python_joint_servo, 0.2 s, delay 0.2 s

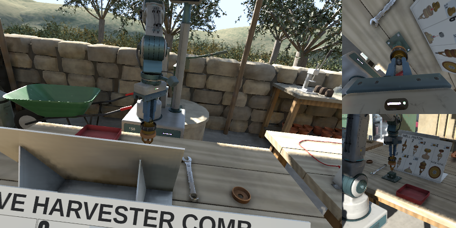R joints -3 8 9 110 -2 63 -49, 470 79 186, 0 0 -100, 88 -48 0, 16. Torso joints 455. Base. Camera 1022 183 442, -92 -5 -39, -10 99 10
arm.servo_j([-0.047, 0.138, 0.162, 1.911, -0.029, 1.093, -0.850])
arm.gripper.move(0.016)
torso.move(0.455)
base.move(0.000, 0.000, 0.000)

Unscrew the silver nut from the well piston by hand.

arm.servo_j([0.026, 0.140, 0.243, 1.912, -0.040, 1.091, -1.790])
arm.gripper.move(0.000)
